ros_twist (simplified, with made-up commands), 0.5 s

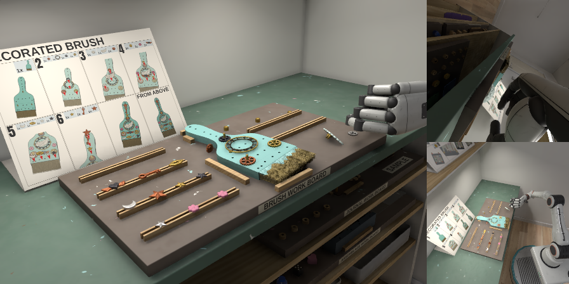R 306 -597 873, 94 -30 -14, 30 95 0, 14, tips 25 41 155, 24 92 156, 9 62 105, -14 57 94, -31 57 83. Base. Camera 183 320 1205, 44 -80 -41, -89 -46 -4

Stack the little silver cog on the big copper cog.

twist: {linear: {x: 0.001, y: 0.000, z: 0.012}, angular: {x: -0.33, y: 0.14, z: 0.12}}
gripper: {position: 0.015}
thumb: {thumb_x: 0.000, thumb_y: 0.000, thumb_z: 0.000}
index: {index_x: 0.000, index_y: 0.000, index_z: 0.000}
middle: {middle_x: 0.000, middle_y: 0.000, middle_z: 0.000}
ring: {ring_x: 0.000, ring_y: 0.000, ring_z: 0.000}
little: {little_x: 0.002, little_y: -0.002, little_z: 0.001}
cmd_vel: {linear: {x: 0.000, y: 0.000}, angular: {z: 0.000}}
